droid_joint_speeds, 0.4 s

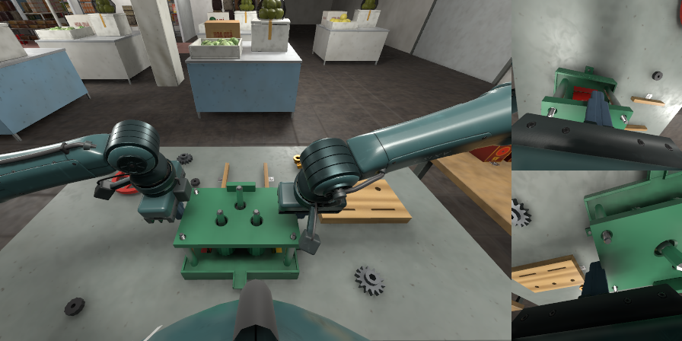R joints 112 32 -113 131 -104 74 100, 381 -99 946, 35 -2 -94, 0 100 -2, 0. L joints 79 51 -78 128 77 -94 -13, 384 170 941, 17 -1 -99, 98 3 17, 0. Torso joints 372. Base. Head 0 41. Camera 114 0 1307, 75 0 -66, 0 -100 0

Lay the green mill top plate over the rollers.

[-0.03, -0.01, -0.02, -0.01, -0.05, -0.01, 0.01, 1.00, -0.03, 0.00, -0.02, -0.01, -0.04, 0.03, 0.00, 1.00, -0.001, 0.000, 0.000, 0.000, 0.00, 0.00]
